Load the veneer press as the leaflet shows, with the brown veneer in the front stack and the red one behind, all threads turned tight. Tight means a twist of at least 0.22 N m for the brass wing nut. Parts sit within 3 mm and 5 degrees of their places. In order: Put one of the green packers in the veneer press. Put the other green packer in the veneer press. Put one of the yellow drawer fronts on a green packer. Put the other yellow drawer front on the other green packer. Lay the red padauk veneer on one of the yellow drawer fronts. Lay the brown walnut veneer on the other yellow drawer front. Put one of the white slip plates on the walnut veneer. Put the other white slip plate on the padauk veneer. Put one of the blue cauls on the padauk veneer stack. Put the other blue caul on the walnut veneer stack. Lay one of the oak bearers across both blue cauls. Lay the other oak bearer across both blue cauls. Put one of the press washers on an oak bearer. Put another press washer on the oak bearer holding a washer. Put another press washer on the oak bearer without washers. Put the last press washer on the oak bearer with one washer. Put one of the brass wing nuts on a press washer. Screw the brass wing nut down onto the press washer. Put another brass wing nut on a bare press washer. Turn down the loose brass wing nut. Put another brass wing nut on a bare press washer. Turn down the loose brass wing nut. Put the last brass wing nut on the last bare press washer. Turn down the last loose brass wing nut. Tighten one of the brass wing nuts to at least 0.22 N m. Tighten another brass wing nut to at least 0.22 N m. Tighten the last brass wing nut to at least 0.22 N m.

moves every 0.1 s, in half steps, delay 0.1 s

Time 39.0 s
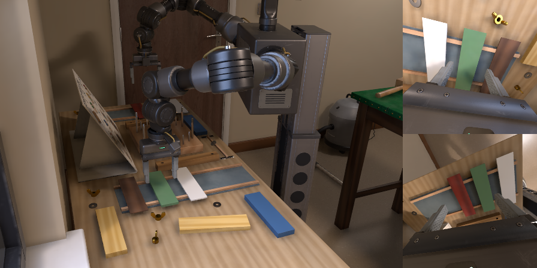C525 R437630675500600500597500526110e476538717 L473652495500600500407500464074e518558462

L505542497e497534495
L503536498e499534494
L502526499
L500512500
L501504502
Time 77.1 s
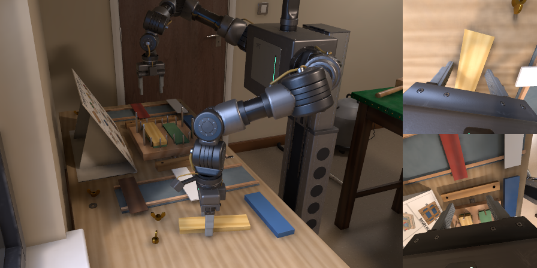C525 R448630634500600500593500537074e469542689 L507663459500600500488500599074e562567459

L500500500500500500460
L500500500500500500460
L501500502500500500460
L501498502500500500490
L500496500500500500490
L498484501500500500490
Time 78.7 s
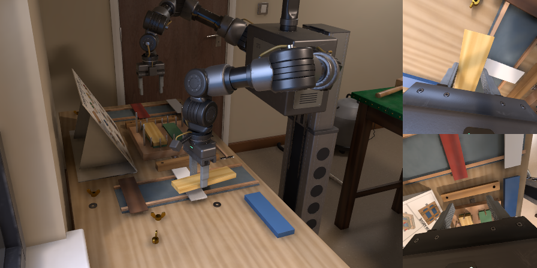C525 R448630634500600500593500537074e469542689 L500645492500600499444500583051e550555468

L477476604502458499500e443466549
L478476601502458499500e445464555
L479474603500458500500e445472555
L480474601500458500500e447482554
L478476601502458499500e446480561
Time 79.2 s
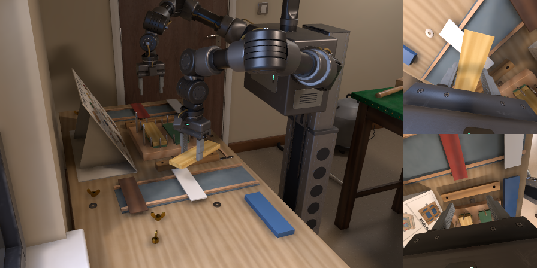C525 R448630634500600500593500537074e469542689 L494639519500600499418500557051e535547482

L478476601502458499500e449468574
L478474601501458502500e455466575
L478476601501458502500e455480575
L479478603500458500500e455490575
L479486603500458500500e455496580
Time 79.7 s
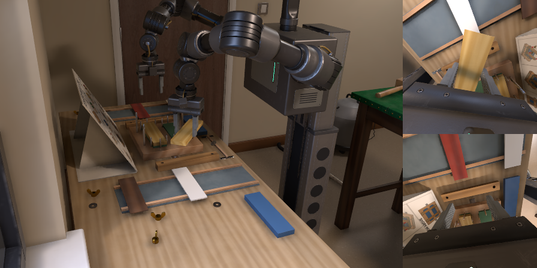C525 R448630635500600500593500537074e469542689 L488632546500600500402500521051e522541502

L476492602500458500500e458502580
L477496604503458501500e461504585
L479498603501458502500e470492592
L478506598500460500500e474496594
L480516590500464500500e474512584
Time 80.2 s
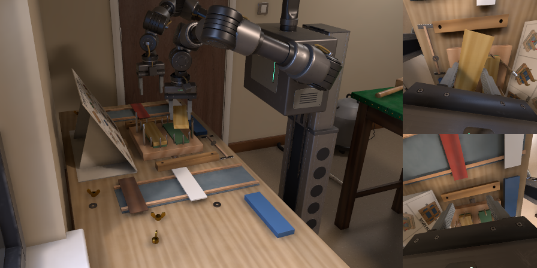C525 R448630634500600500593500537074e469542689 L482631573500600499401500483051e512541526

L484536573501470502500
L488548552501478502500
L494546528
L498532508501496502500
L501516502
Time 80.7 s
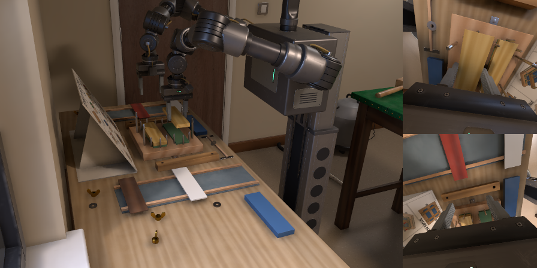C525 R448630634500600500593500537074e469542689 L479641587500600500407500464051e507549537

hold
hold
hold
L502500499
L502502499
L499510498
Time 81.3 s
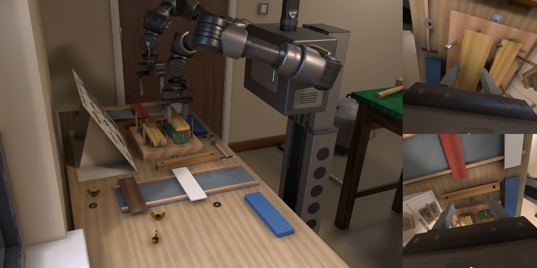C525 R448630634500600500593500537074e469542689 L479642587500600500407500463051e507550537

L499520498
L499526498
L499530498
L500534500
L502536499
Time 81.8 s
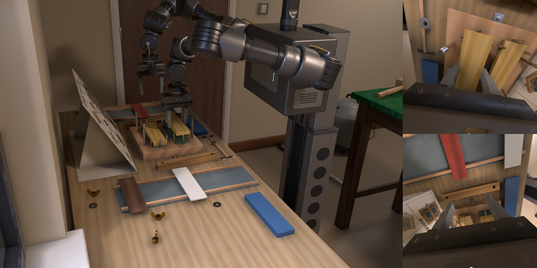C525 R448630634500600500593500537074e469542689 L478648587500600500407500463051e506555537

L502528499502500499500
L500518500
L500510500
hold
L502502499500500500500
